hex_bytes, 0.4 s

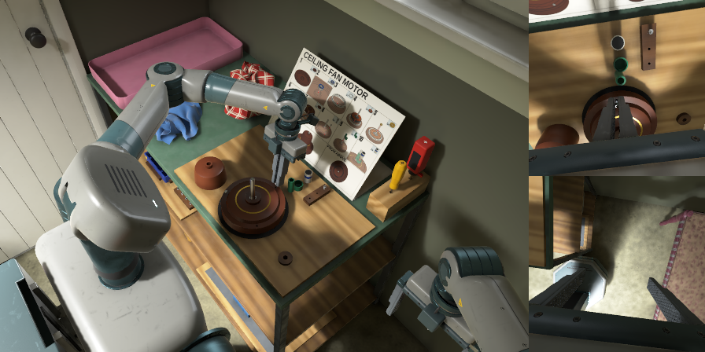R 297 830 301, 0 100 0, 62 0 -79, 128. L 40 998 825, -11 98 -15, 62 -5 -78, 8. Base. Camera 1075, 0 76 64, 100 0 0

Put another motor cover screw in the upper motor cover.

8008008008008008000008127FE884800800800FFF800800800
